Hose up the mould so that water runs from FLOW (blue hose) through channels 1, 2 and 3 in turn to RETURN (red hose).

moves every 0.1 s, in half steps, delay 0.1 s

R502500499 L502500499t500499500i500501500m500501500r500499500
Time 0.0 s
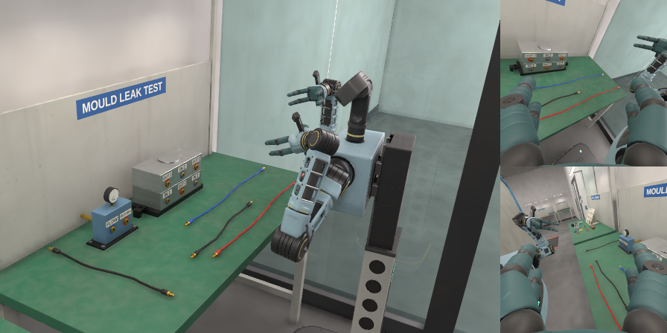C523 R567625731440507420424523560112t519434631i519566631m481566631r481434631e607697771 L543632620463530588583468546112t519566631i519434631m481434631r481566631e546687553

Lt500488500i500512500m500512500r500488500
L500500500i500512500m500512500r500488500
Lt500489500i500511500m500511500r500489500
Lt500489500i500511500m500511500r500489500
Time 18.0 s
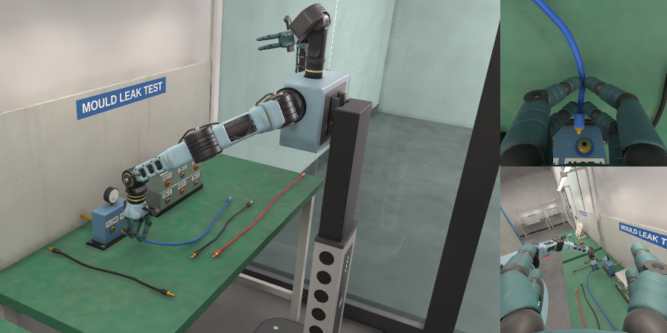C523 R531573745434507425428523566112t519434631i519566631m481566631r481434631e575645782 L422725615500600500455500410002t519508632i519490632m481485631r481505631e479628585

hold
hold
hold
hold
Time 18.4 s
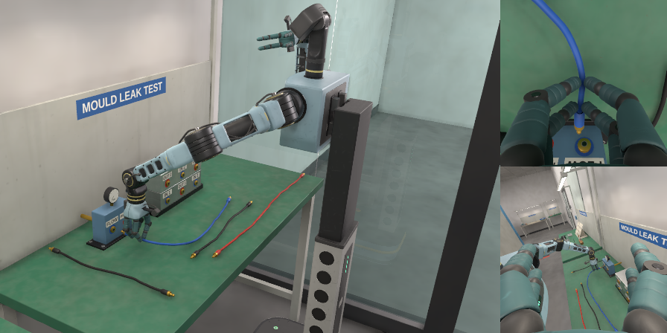C523 R532573745434507425428523566112t519434631i519566631m481566631r481434631e575645782 L422725614500600500455500410002t519508632i519489632m481485631r481505631e479628585

hold
hold
hold
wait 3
Lr500457457
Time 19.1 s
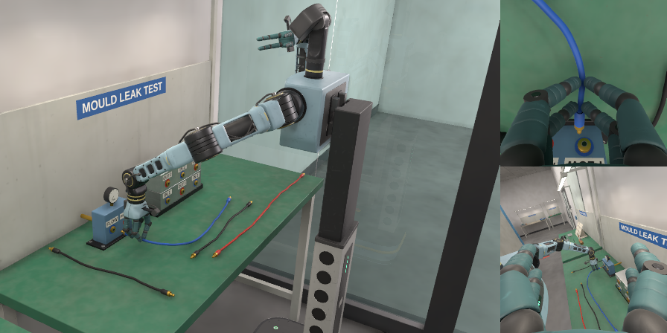C523 R532573745434507425428523566112t519434631i519566631m481566631r481434631e575645782 L422725614500600500455500410002t519508632i519489632m481485631r481505631e479628585

hold
hold
hold
hold
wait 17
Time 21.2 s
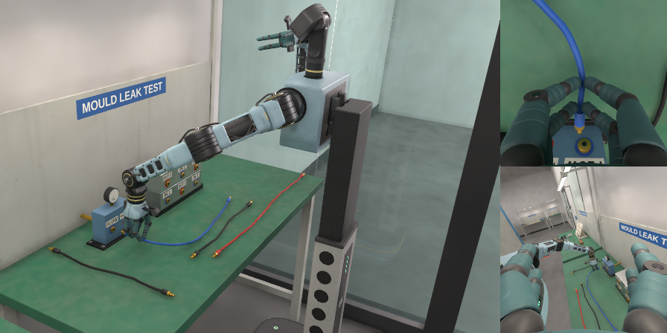C523 R532573745434507425428523566112t519434631i519566631m481566631r481434631e575645782 L422725614500600500455500410002t519508632i519489632m481485631r481504631e479628585

hold
hold
hold
hold
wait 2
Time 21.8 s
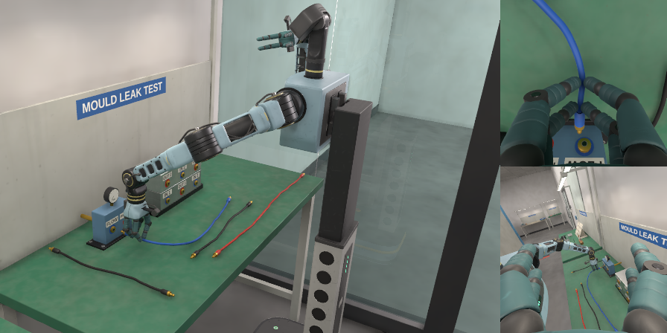C523 R532573745434507425428523566112t519434631i519566631m481566631r481434631e575645782 L422725614500600500455500410002t519508632i519489632m481485632r481504631e479628585

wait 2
L493498500501498502500
L484498502
L475498503501498502500
L474498504502498503500
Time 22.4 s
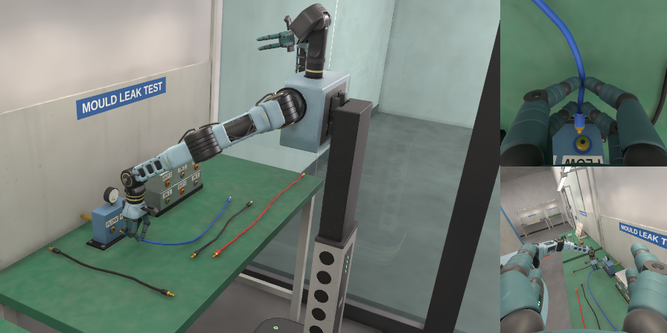C523 R532573745434507425428523566112t519434631i519566631m481566631r481434631e575645782 L420725615499600500456500410002t519507632i519489632m481485632r481504631e479628586

L478498504
L484498504501498502500
L486498505r500458458
L489498505
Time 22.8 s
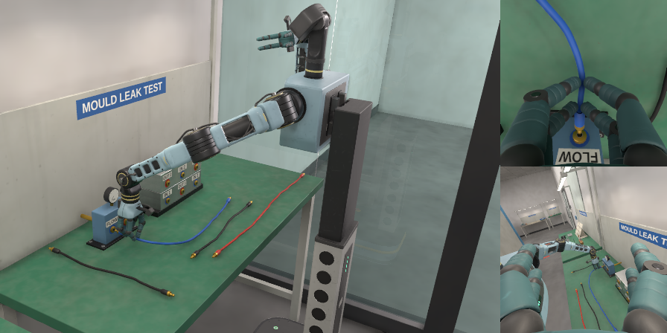C523 R532573745434507425428523566112t519434631i519566631m481566631r481434631e575645782 L416725615498600501457500410002t519507632i519489632m481485632r481504630e478629589

L490498507
L489498505
L494498505
hold
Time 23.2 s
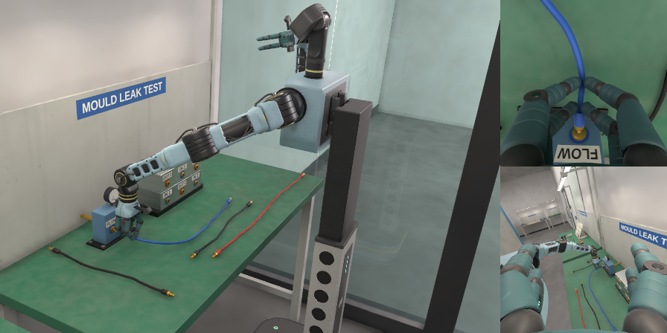C523 R532573745434507425428523566112t519434631i519566631m481566631r481434631e575645782 L414725616499600501458500409002t519507632i519489632m481485632r481504630e477630592

hold
hold
L492498506
L484498512
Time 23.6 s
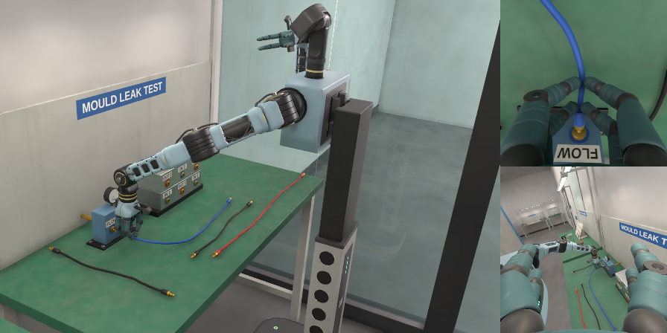C523 R532573745434507425428523566112t519434631i519566631m481566631r481434631e574645782 L414725616499600501457500409002t519507632i519489632m481485632r481504630e477631593

L477498516
L474498519
L471496518
L470496519
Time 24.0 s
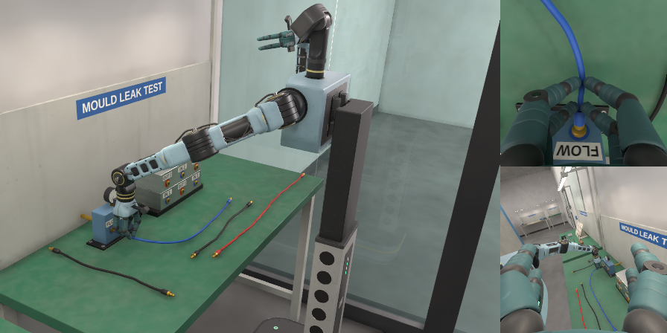C523 R532573745434507425428523566112t519434631i519566631m481566631r481434631e574645782 L412725617499600500458500409002t519507632i519489632m481485632r481504630e476632596

L471496521
hold
L479498515
hold
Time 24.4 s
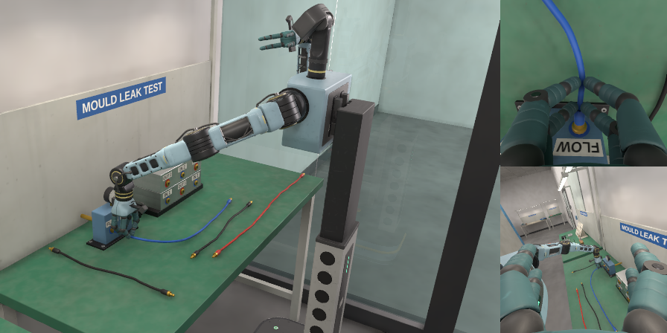C523 R533573744434507425428523566112t519434631i519566631m481566631r481434631e574645782 L411725618500600500457500410002t519507632i519489632m481485632r481503630e475634601

hold
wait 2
L491498509r500458459
L503498500
L509498496
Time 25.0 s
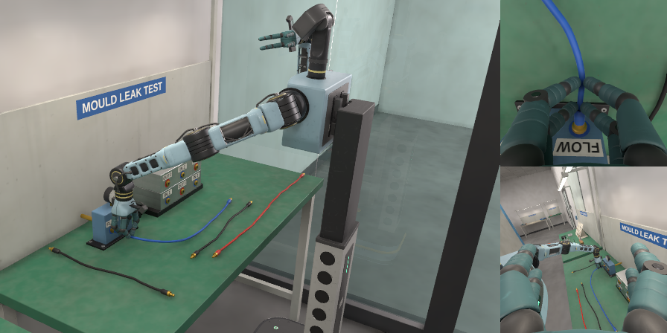C523 R533573744434507425428523566112t519434631i519566631m481566631r481434631e574645782 L411725618500600500457500410002t519507632i519489632m481485632r481503630e475633601

L512498496
L510498497i500549455
L509498499501500502500
hold
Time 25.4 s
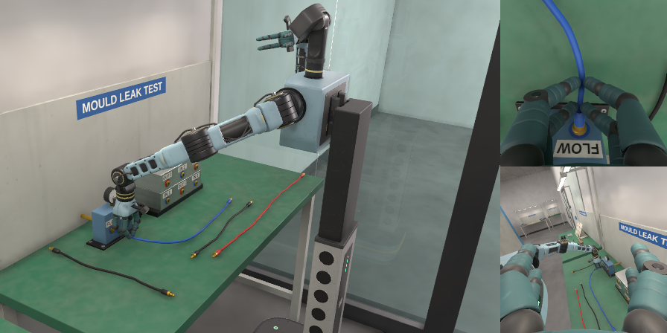C523 R531573745434507425428523566112t519434631i519566631m481566631r481434631e575645782 L412725617498600501457500410002t519507632i519489632m481485632r481503630e476632595

hold
hold
hold
hold
hold
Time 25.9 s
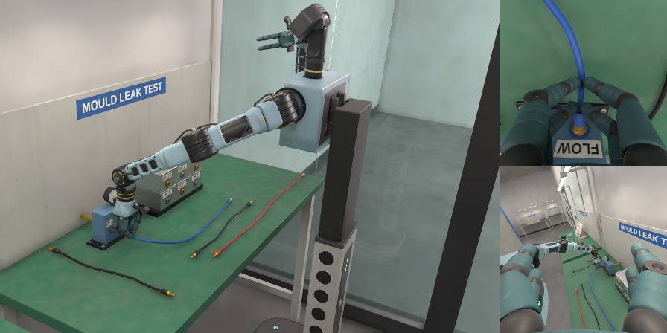C523 R531573745434507425428523566112t519434631i519566631m481566631r481434631e575645782 L412725617498600501458500409002t519507631i519489632m481485632r481503630e476631594

hold
Lm500548459
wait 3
L504498499t500470478i500546461m500545465r500463467
L501498502t500489492i500525484m500526485r500484488
Lt500514499i500494497m500497497r500516500
L503496500t500523500i500482499m500486499r500528502
L508482497t500525501i500478499m500482499r500531502
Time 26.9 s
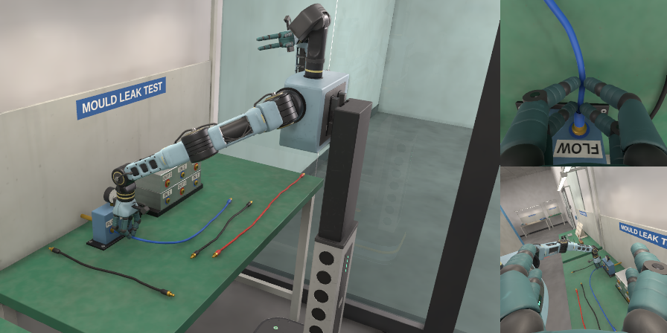C523 R532573745434507425428523566112t519434631i519566631m481566631r481434631e575645782 L412725617498600501458500409004t518509630i519489631m481485631r481504628e476632594

L516468498500502503500t500514501i500484501m500485501r500520502
L529460513500508507500t500504500i500493500m500494500r500508500
L541460537501518514500t500499500i500499500r500501500e516462447
L548474564502526523500r500499500e514470458
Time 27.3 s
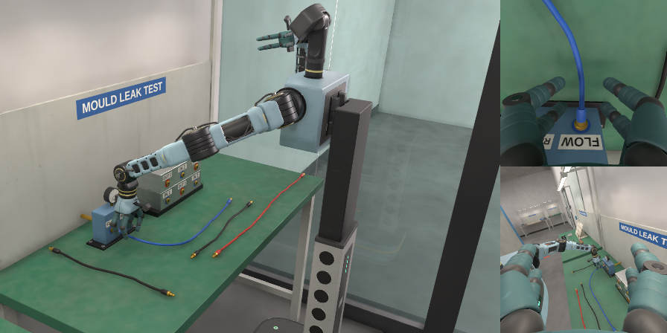C523 R531573745434507425428523566112t519434631i519566631m481566631r481434631e575645782 L414721618497600501456499410045t518531631i519470631m481469631r481531631e477629590

L552492583503532528500
L554504599504536529500
L553510605504538529500
L558512608505540528500
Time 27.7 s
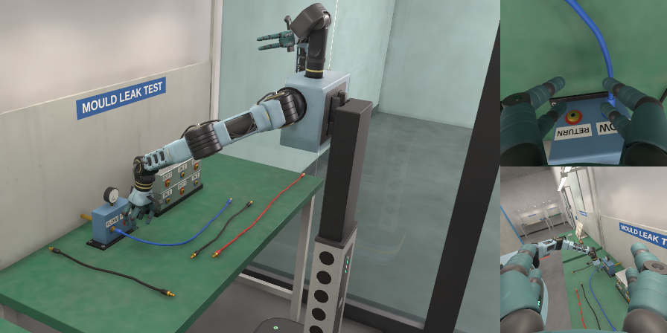C523 R532573745434507425428523566112t519434631i519566631m481566631r481434631e575645782 L421719630483598503443492418044t518530631i519470631m481469631r481530631e479625584

L564510609504542526500
L572510611504544522500
L578510609503544518500
L584510607499544513500e486520539
